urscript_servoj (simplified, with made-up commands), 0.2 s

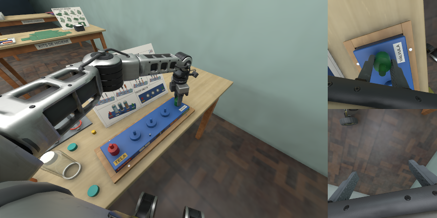R joints 138 90 -119 112 -83 107 -72, 330 -431 229, 1 0 -100, 100 9 1, 110. L joints 86 7 -99 49 -87 80 -18, 572 66 63, 0 0 -100, -86 -50 0, 34. Torso joints 350. Base. Head 15 46. Camera 118 21 465, 67 18 -72, 26 -97 0
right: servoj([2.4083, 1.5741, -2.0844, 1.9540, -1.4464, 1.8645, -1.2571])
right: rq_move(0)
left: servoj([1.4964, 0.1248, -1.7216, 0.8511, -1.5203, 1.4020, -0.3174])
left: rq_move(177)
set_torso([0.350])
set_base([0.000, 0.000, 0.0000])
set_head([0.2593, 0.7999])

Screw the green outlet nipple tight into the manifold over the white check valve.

left: servoj([1.4933, 0.1251, -1.7143, 0.8510, -1.5275, 1.4053, -0.7795])
left: rq_move(200)
set_base([0.000, 0.000, 0.0001])
set_head([0.2581, 0.7991])
